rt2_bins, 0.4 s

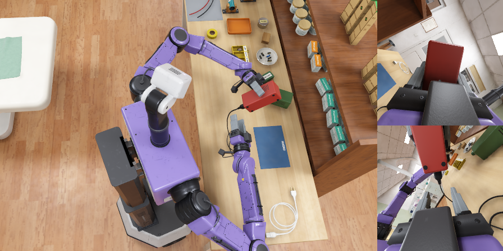R 414 40 157, 34 94 -6, 58 -26 -77, 52. L 538 63 242, -7 -94 34, -57 32 76, 64. Base. Camera -63 -408 1439, 19 36 -91, 92 -40 4

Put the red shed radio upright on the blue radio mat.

0 122 125 124 128 128 128 114 128 125 127 132 126 129 108 128 128 128
